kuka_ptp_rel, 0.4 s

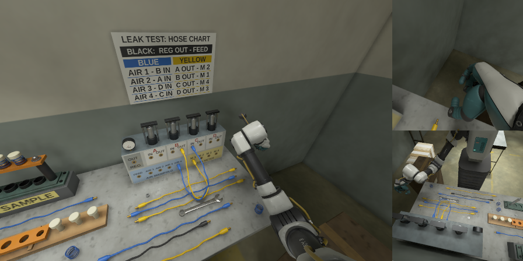R joints 24 34 99 -3 -99 89, 498 -516 1017, 38 -1 -92, 1 -100 1, 19, tips 17 23 106, 17 71 107, 6 43 74, -10 40 66, -21 39 60. Torso joints 378. Base. Head -22 33. Camera 84 -39 1498, 76 -31 -56, -38 -93 0

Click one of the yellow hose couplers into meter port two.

PTP_REL {A1 0.94, A2 -2.44, A3 -1.13, A4 3.17, A5 1.08, A6 -22.45}
GRIP(19.1)
